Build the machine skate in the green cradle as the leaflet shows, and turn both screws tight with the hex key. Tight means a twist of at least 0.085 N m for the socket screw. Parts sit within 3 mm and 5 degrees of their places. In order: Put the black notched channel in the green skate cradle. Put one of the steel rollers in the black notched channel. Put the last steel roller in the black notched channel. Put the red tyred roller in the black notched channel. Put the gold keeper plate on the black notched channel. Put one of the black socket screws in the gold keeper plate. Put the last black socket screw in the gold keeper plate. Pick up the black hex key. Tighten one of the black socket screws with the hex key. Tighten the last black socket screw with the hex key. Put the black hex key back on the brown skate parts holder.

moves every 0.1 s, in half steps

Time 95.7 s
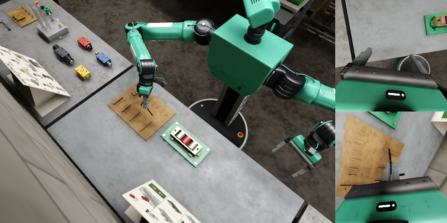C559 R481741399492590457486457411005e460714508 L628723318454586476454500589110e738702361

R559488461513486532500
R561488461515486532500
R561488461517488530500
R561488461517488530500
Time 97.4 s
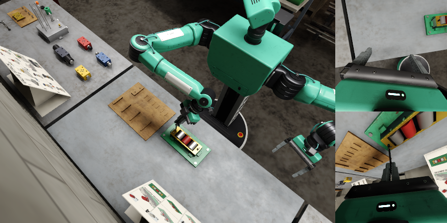C559 R518740375445582484529500404005e476676437 L628723318454586476454500589110e738702361

hold
hold
R500498504
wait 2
R498504504e500496500
R498510504e504488498
R498512502e504486498
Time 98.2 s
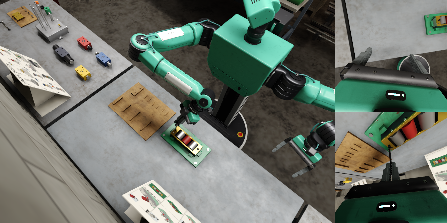C559 R517742375445582484529500404005e476675437 L628723318454586476454500589110e738701361

R500510502500498500500e506488496
R500508502e506490496
R500510504
hold
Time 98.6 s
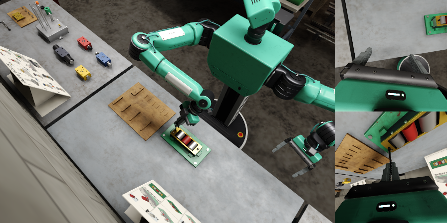C559 R518744375446582483530500404005e477673437 L628723318454586476454500589110e738702362

hold
hold
R500498502500500500531
hold
hold
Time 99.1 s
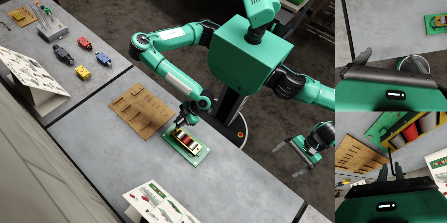C559 R517744374446582483530500404032e477674437 L628723318454586476454500589110e738702361

hold
R506490506
R518472508
R532454511
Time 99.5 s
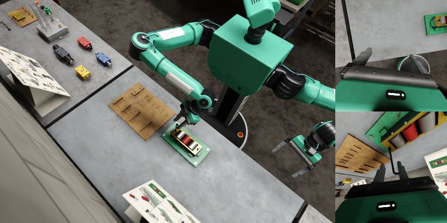C559 R519742375446582483530500404036e477672437 L628723318454586476454500589110e738702361

R540444513e526444491
R532450513508492498500e524436501
R516466506522474492500e508462512
R500482502534456487500
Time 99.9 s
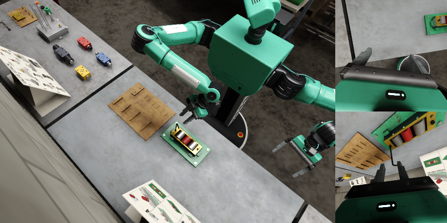C559 R525732377449584485538507408036e481662437 L628723318454586476454500589110e738702361

R490492500538446485500
R488496498538442483500
R488496496536440483500
R488496496534438481500
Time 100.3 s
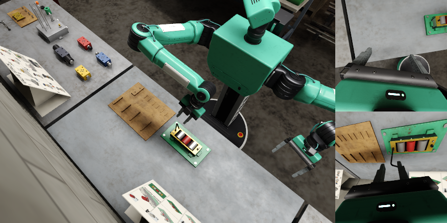C559 R523731376464593492573522436036e476665442 L628723318454586476454500589110e738702361

R490496496530436479500
R488496498526434479500
R488496498525434477500
R488496498521434474500
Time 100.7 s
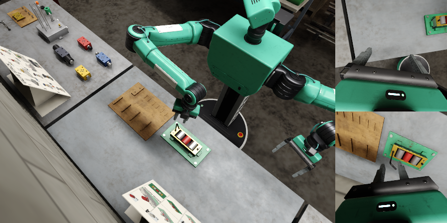C559 R521731374482598499597517482036e472671446 L628723318454586476454500589110e738702361

R488496496519434474500e488528508
R488500498514442478500e492524504
R494504498508456482500
R496506500504474490500
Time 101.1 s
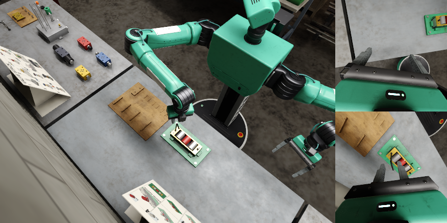C559 R519731373498600506597501524036e470676448 L628723318454586476454500589110e738702362

R498504502500488496500
R500500504
hold
hold
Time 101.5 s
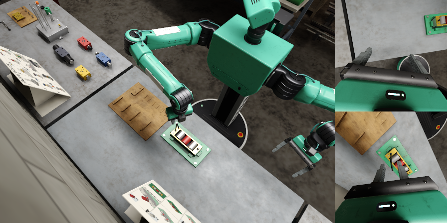C559 R519732373499600506596499529036e469678448 L628723318454586476454500589110e738702362

R500512504
R498528506498502502500
R498538506
R498536506498500500488
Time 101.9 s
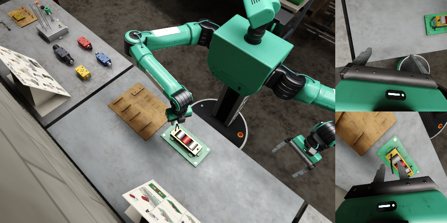C559 R518737373499600505596500528036e469680448 L628723318454586476454500589110e738702361

R500534504
R500526504
R500516504
hold
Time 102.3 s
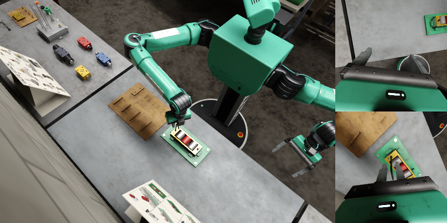C559 R518743374499600505596500529024e468684448 L628723318454586476454500589110e738702362

R500500502
R500498502500500500476
hold
hold
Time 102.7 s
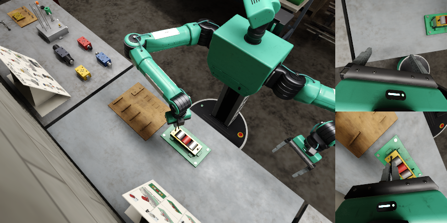C559 R518743374499600505596499529005e468684448 L628723318454586476454500589110e738702362

hold
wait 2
R498500504496502500500
R498502506492508498500
R498502506492546498500
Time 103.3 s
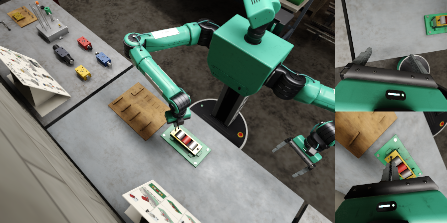C559 R518743374500600502596499526004e467684450 L628723318454586476454500589110e738702362

R498502504496586500500e500492504
R500502502500606502500
R500502502502612502500
R500502502500612502500e504488496
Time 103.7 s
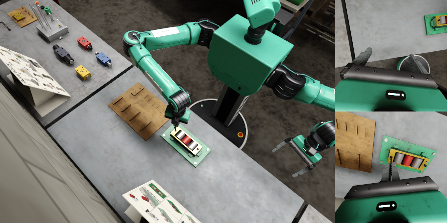C559 R518743374501600502590500457004e467682451 L628723318454586476454500589110e738702362

R498502502500612502500
R498502502500612502500e504484498
R498502502500612502500
R500502502498612502500
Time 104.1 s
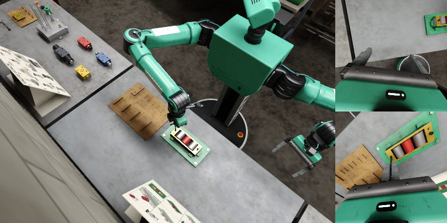C559 R518743374501600502531501405004e468679451 L628723318454586476454500589110e738702361

R500502502498612502500e504482500
R498500502500612502500
R500500502500612502500
R500500502500610504500
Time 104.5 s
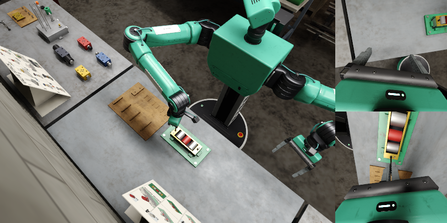C559 R518743374501600502451502413004e469675451 L628723318454586476454500589110e738702361

R500500502500610502500
R498500502500612502500e506480498
R500500502498612502500
R500500502498610504500
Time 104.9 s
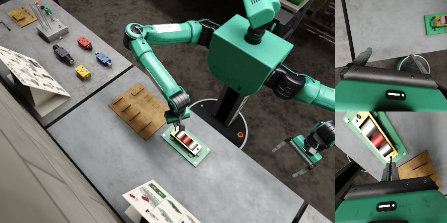C559 R518743374501600502403501477004e470672451 L628723318454586476454500589110e738702361

R500500502500610502500e508478496
R498500502500612502500
R498500502500610502500
R498500502498610502500
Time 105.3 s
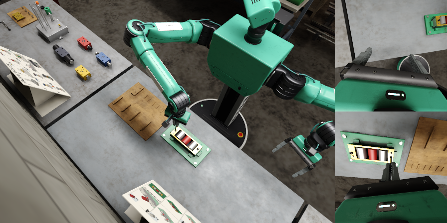C559 R518743375501600502416500555004e471667451 L628723318454586476454500589110e738701362

R498500502498610504500e512474496
R498500502500610504500
R498500500500612502500
R498500500500610502500e514472494
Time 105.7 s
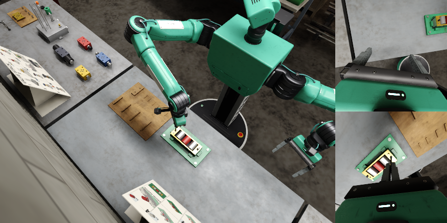C559 R518743374501600502483499599004e473662451 L628723318454586476454500589110e738702361

R500498502500602502500
R500492502500564502500
R500486502498518502500
R500486502498460500500
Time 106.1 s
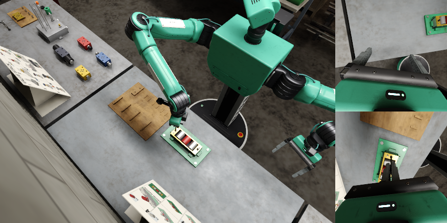C559 R518742374501600502530498595004e475658450 L628723318454586476454500589110e738702361

R500494504500414500500
R500498504500392500500
R500498502500390498500e490526498
R500498502500390498500
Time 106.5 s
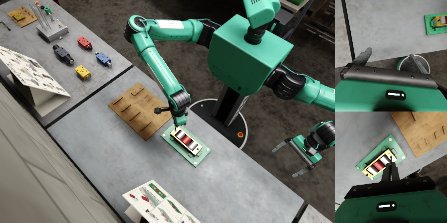C559 R518741374501600502461499592004e473663451 L628723318454586476454500589110e738702362

R500498504498388498500
R500500504498388498500
R500498502500390500500e494520498
R500500502500390500500
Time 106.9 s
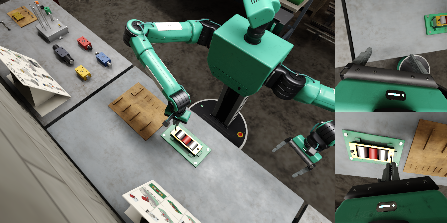C559 R518741374501600501406500534004e471668451 L628723318454586476454500589110e738702362

R500498502500390498500
R500498504500390498500e494520500
R500498504498388498500
R502500504498388498500
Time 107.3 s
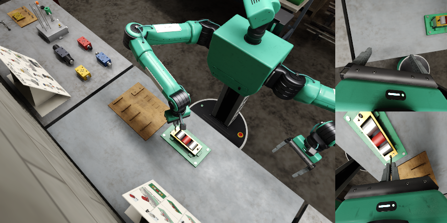C559 R518741374501600501411501454004e469672451 L628723318454586476454500589110e738702362

R500500502500390498500
R500498502500390500500e498514496
R500498502500390500500
R500498504500388498500
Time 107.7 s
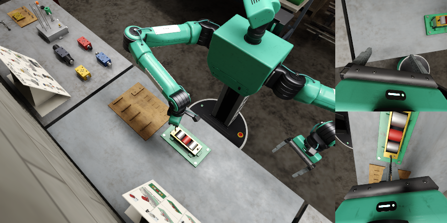C559 R518741374500600501473501404004e468676451 L628723318454586476454500589110e738702362

R500498504500390498500
R500500502500390498500e498512498
R500498502498390500500
R500498502498390500500
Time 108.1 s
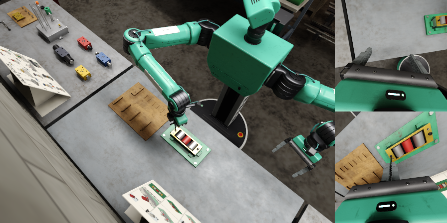C559 R518741374501600501551501414004e468679451 L628723318454586476454500589110e738702362

R500498504500388498500
R500500504500388498500e500512496
R500498504500390500500
R500498504500390500500
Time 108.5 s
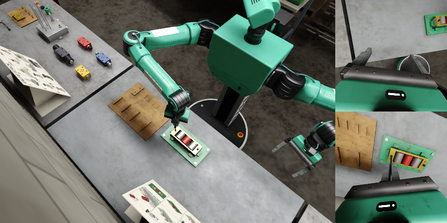C559 R518741374501600501598500479004e467682451 L628723318454586476454500589110e738702362

R502500502500396498500
R500502502500434498500
R500502502500476500500
hold
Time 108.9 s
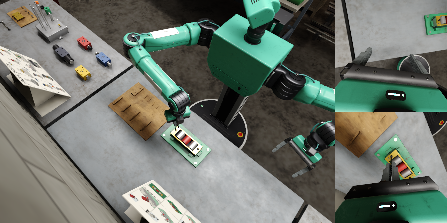C559 R518742374501600502596499528004e467685451 L628723318454586476454500589110e738702362

hold
hold
R500500504
R500502504
R500506504
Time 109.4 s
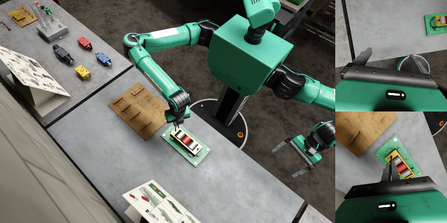C559 R518742374501600502596499528004e467685451 L628723318454586476454500589110e738702362

R500508504
R500508504
hold
hold
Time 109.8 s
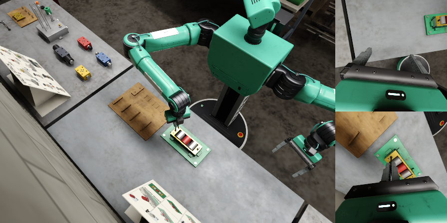C559 R518743375501600501596499528004e467686451 L628723318454586476454500589110e738702362

R500502502500546500500e502492498
R500502502500592502500
R500502502500610502500
R500502502500612502500
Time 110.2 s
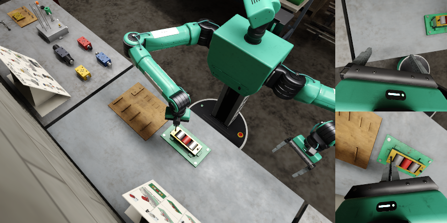C559 R518743375501600501597500477004e467684451 L628723318454586476454500589110e738702361

R498502502500612502500e502486500
R498502502500612502500
R498502502500612502500
R498502502500612502500
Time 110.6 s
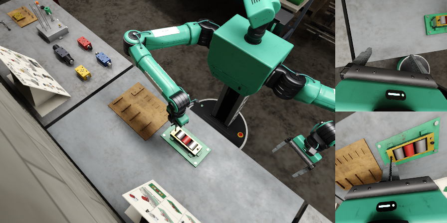C559 R518743374501600502549501413004e467681451 L628723318454586476454500589110e738702361

R498502502500612502500e502482502
R498502504500612504500
R500502504500612504500
R500502504500612502500
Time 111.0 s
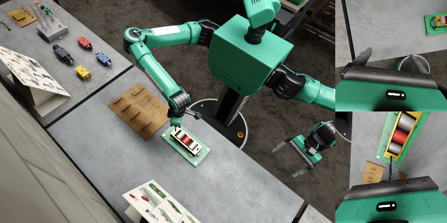C559 R518743374501600501470501405004e468678451 L628723318454586476454500589110e738702361

R498502502500612502500
R498502502500612502500e506482496
R500502502500612502500
R500502504500612502500
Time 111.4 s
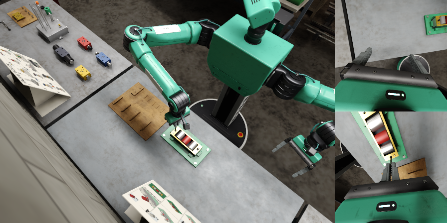C559 R518743374501600501410501456004e469675451 L628723318454586476454500589110e738702361

R500502504500612502500
R500502502500612502500e508478496
R500502502502612502500
R500502502502612502500
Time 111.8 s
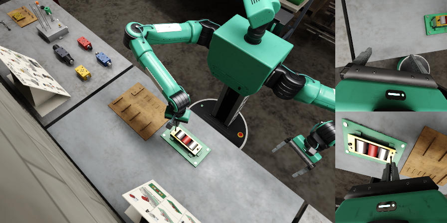C559 R518743375501600501407500536004e470671451 L628723318454586476454500589110e738702361

R500502502500612502500
R500502502500612502500
R500502502500612502500e510474496
R500502502500612502500
